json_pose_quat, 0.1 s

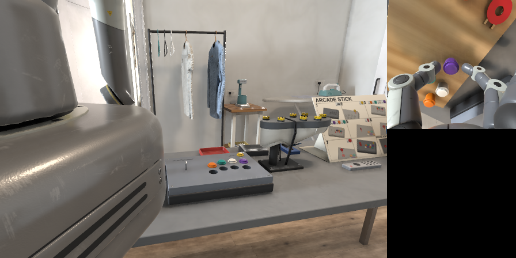R 483 263 40, 0 0 -100, 97 -26 0, 41, tips 0 -33 176, 30 125 157, 0 31 178, -30 123 158. Base. Camera 10 -178 377, 89 37 -27, 38 -93 -2
{"arm": {"position": [0.483, 0.263, 0.040], "rotation": [0.001, 0.793, 0.610, -0.002], "gripper": 0.041, "thumb": [0.000, -0.033, 0.176], "index": [0.030, 0.125, 0.157], "middle": [0.000, 0.031, 0.178], "ring": [-0.030, 0.123, 0.158]}, "base": [0.000, 0.000, 0.000]}

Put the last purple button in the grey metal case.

{"arm": {"position": [0.483, 0.264, 0.040], "gripper": 0.036, "thumb": [0.000, -0.029, 0.176], "middle": [0.000, 0.027, 0.178], "ring": [-0.030, 0.125, 0.157]}}
